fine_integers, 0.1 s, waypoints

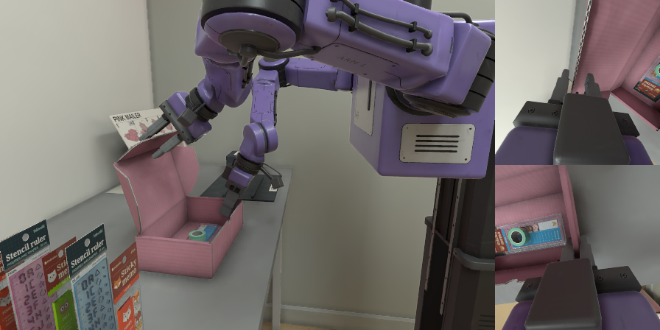R 438 -71 45, 42 -3 -91, -8 -100 0, 13. L 562 72 237, 80 -6 -60, -59 4 -80, 33. Base. Camera 267 735 358, 14 -96 -23, -99 -14 -1
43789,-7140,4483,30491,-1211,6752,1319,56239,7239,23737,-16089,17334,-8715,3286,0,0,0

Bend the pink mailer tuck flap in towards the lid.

43842,-7152,4109,30519,-1188,6595,731,54716,7578,25130,-16172,17369,-8722,4540,1,0,-2
